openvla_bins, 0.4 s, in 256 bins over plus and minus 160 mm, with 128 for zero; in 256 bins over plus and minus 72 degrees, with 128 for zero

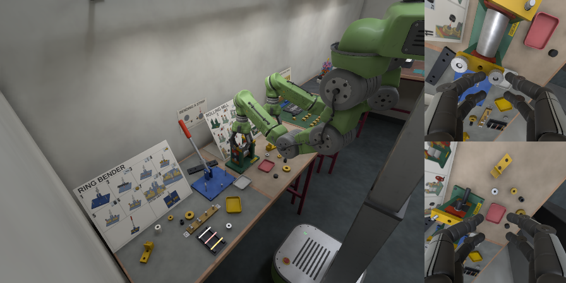R 312 -64 1160, 3 89 45, 96 9 -25, 36, tips 18 -26 146, 18 26 147, -18 26 147, -18 -26 146. L 145 30 1109, 0 89 46, 91 19 -37, 30, tips 18 23 147, 18 -23 146, -18 -23 147, -18 23 146. Base. Camera 841, -7 -81 -58

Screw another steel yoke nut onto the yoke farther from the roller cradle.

128 128 128 128 128 128 74 128 128 128 128 128 128 128 128 128 128 128 128 133 128 127 125 92 102 61 128 128 128 128 128 128 128 128 128 128 128 128 128 128 128
